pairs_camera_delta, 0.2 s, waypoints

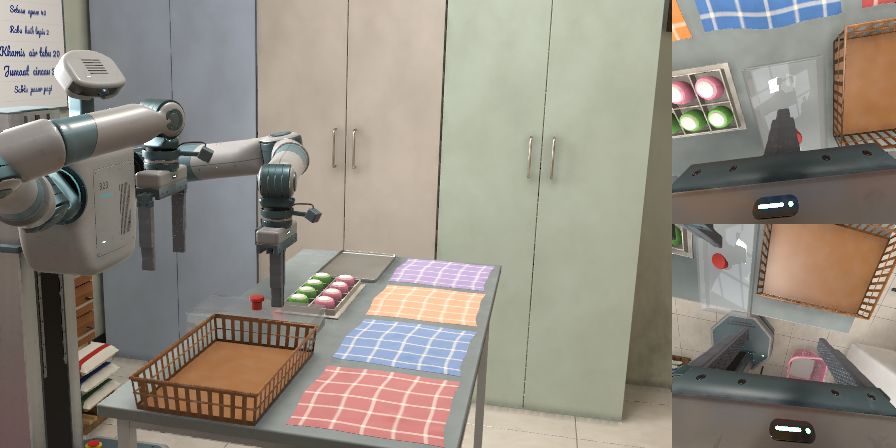R -327 58 1453, -2 98 21, -20 20 -96, 128. L -125 164 1626, -1 98 21, -26 20 -95, 0. Base. Camera 569, 2 -98 -21

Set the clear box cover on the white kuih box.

R: rotation rx=-0.1 ry=+0.0 rz=+0.0 | L: position x=-1 y=+0 z=-2 grip=+22
